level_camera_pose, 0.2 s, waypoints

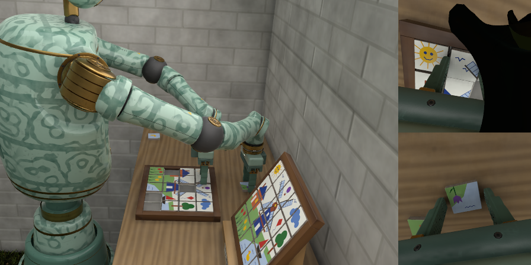R 202 705 1202, 0 100 0, -13 0 99, 60. L 50 687 1202, 0 100 1, 3 1 -100, 47. Base. Camera 1504, 2 40 91, 100 -5 0
R551676550500600500487500599060 L513672550500600501503501400047 B500500500

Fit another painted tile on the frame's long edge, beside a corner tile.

L513672550500600501503501400042
